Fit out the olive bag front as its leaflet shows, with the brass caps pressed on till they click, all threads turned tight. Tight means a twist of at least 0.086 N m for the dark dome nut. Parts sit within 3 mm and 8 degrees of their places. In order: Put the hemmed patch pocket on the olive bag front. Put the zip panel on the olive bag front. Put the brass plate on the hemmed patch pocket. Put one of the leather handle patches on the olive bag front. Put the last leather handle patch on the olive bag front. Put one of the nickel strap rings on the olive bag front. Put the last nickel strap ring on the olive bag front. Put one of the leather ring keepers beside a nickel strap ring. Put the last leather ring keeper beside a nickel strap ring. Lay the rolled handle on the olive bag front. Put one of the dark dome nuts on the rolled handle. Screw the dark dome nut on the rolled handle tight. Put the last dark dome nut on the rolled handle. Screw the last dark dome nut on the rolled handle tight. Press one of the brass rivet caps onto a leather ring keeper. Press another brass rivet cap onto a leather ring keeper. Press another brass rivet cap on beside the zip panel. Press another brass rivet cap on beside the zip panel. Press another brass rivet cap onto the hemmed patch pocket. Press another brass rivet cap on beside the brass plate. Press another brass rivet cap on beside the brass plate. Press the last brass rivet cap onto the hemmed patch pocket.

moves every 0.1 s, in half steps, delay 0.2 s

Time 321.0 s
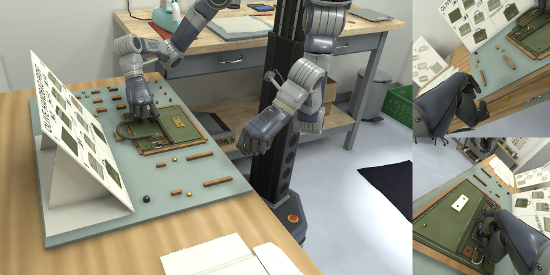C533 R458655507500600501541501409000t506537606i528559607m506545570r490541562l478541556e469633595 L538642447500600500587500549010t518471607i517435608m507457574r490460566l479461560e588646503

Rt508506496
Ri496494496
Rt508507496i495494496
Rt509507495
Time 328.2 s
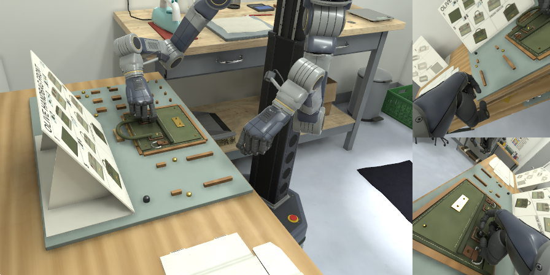C533 R458655507500600501541501409006t510534605i525565607m506545570r490541562l478541556e469633595 L538642447500600500587500549010t518471607i517435608m507457574r490460566l479461560e587646503

Rt499504500i501495500
Rt504507499i497493499
Rt508510497i494490497
Rt509509498i494492497
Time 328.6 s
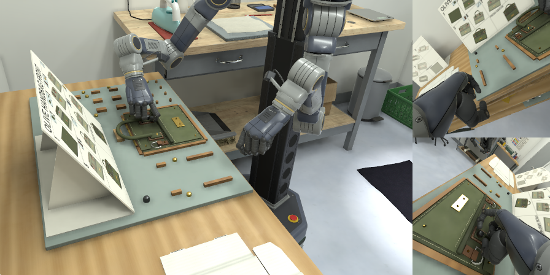C533 R458655507500600501541501409002t505536605i530562607m506545570r490541562l478541556e469633595 L538642447500600500587500549010t518471607i517435608m507457574r490460566l479461560e588646503

Rt507508497
hold
Ri497493496
Rt506507496
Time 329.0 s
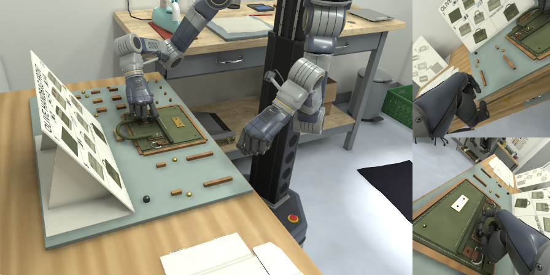C533 R458654507500600500541501409000t509539606i527559608m506545570r490541562l478541556e469633595 L538642447500600500587500549010t518471607i517435608m507457574r490460566l479461560e588646503

hold
Ri497493496
hold
Rt506507496
Rt505508496
Rt502504497i498496497
Rt499498499i502502499
Rt497496499i503504499
Rt499496500i501505500
Rt504496500i497505500
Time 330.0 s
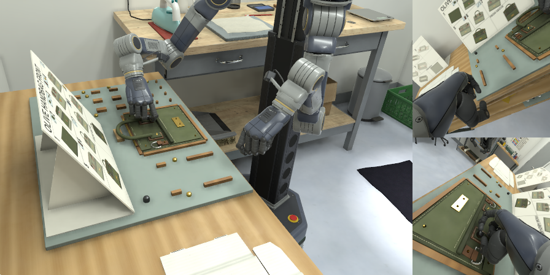C533 R458655507500600501541501409000t509538605i526560607m506545570r490541562l478541556e469633595 L538642447500600500587500549010t518471607i517435608m507457574r490460566l479461560e587646503

Rt508497500i492504500
Rt509497500i491503500
Rt499500500i501499500
Rt501497501i498499501m500499503r500500502l500499501
